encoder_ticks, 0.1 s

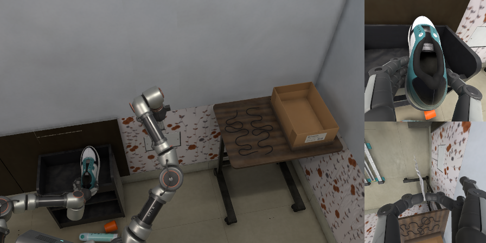R joints 145 54 -112 67 99 -115 17, 537 -609 868, 16 -14 -98, 97 -15 18, 1, tips 0 -12 129, 23 78 145, 0 7 131, -23 78 145. L joints 98 -8 -110 92 -153 68 14, 603 -184 470, 84 -34 -43, -38 -93 0, 74, tips 0 48 145, 23 -40 147, 0 -43 147, -23 -48 147. Torso joints 188. Base. Camera -541 -318 2212, 60 -22 -77, -36 -93 -2
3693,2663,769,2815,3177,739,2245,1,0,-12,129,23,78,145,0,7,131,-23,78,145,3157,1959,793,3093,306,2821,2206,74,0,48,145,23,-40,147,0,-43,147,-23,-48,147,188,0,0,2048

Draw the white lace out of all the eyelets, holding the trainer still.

3692,2663,768,2814,3177,740,2244,0,0,-4,125,23,78,145,0,-8,122,-23,77,145,3157,1958,792,3091,306,2820,2204,59,0,23,142,23,-29,146,0,-28,145,-23,-34,146,188,0,0,2048
